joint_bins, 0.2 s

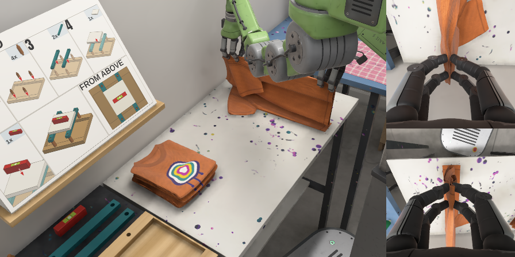R joints -19 -68 76 114 110 162 22, 271 -125 964, 6 6 -100, -27 96 4, 0, tips 18 -7 147, 18 8 147, -18 7 146, -18 -10 146. L joints -23 50 0 66 117 150 66, 618 -28 967, 4 0 -100, -26 96 -1, 1, tips 19 5 147, 18 -12 147, -18 -10 147, -18 8 147. Torso joints 721. Base. Camera -402 846 1735, 65 -42 -63, -60 -80 -8

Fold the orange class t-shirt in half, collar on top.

112 130 129 122 120 131 138 0 128 128 128 128 128 128 128 128 128 128 128 128 134 122 130 133 133 131 123 0 128 128 128 128 128 128 128 128 128 128 128 128 128 128 128 128
